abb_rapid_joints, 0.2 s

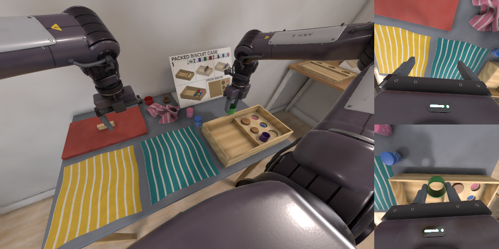R joints -18 122 7 98 -70 28 111, 432 -475 124, 1 0 -100, 0 -100 0, 47. L joints 126 3 -114 76 -78 40 160, 512 -9 198, 0 0 -100, 0 -100 0, 110. Torso joints 625. Base. Head -30 48. Camera 124 -42 534, 58 -33 -75, -50 -87 0
T_ROB_R: MoveAbsJ [-18.1,122.4,6.7,98.4,-70.4,28.0,110.5], vmax, fine, tool0;
T_ROB_R: g_MoveTo 47.0;
T_ROB_L: MoveAbsJ [126.3,2.7,-114.0,76.5,-78.1,40.0,160.2], vmax, fine, tool0;
T_ROB_L: g_MoveTo 110.0;
Set_torso [625.4];
Set_base [0.0,0.0,0.0];
Set_head [-29.9,48.0];

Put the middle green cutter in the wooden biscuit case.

T_ROB_R: MoveAbsJ [-5.4,121.5,-6.6,102.5,-70.0,27.7,107.1], vmax, fine, tool0;
T_ROB_R: g_MoveTo 44.1;
T_ROB_L: MoveAbsJ [126.4,2.7,-114.0,76.5,-78.1,40.1,160.2], vmax, fine, tool0;
Set_head [-29.8,48.0];
